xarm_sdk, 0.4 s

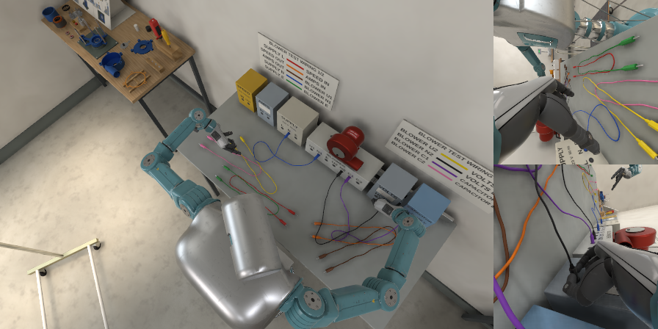R 623 -249 50, 55 6 -83, -12 99 0, 2, tips 22 35 106, 19 58 107, 7 46 63. L 380 424 145, 58 -28 -77, 42 91 0, 72, tips 15 12 123, 15 -105 124, 6 -44 74. Base. Camera 29 -170 1358, 23 35 -91, 69 -72 -11
right.set_servo_cartesian([622.8, -248.8, 50.0, -179.9, 33.5, -173.2])
right.set_gripper_position(19)
right.move_thumb(22.4, 34.8, 106.0)
right.move_index(18.6, 58.3, 107.2)
right.move_middle(6.5, 45.7, 62.7)
left.set_servo_cartesian([380.3, 423.7, 144.5, -179.8, 40.0, 155.0])
left.set_gripper_position(637)
left.move_thumb(15.2, 12.2, 123.0)
left.move_index(15.5, -105.4, 123.8)
left.move_middle(6.1, -44.0, 74.1)
base.move(0.0, 0.0, 0.0)

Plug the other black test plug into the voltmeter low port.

right.set_servo_cartesian([620.2, -248.9, 51.3, -180.4, 33.2, -173.5])
right.set_gripper_position(69)
right.move_thumb(23.2, 31.2, 107.2)
right.move_index(18.2, 62.4, 106.3)
right.move_middle(6.6, 45.4, 62.0)
left.set_servo_cartesian([380.4, 423.6, 144.5, -179.8, 40.0, 155.0])
left.set_gripper_position(636)
left.move_thumb(15.2, 12.0, 123.1)
left.move_index(15.9, -105.7, 124.2)
left.move_middle(6.1, -43.9, 74.0)
base.move(-0.1, 0.3, 0.0)
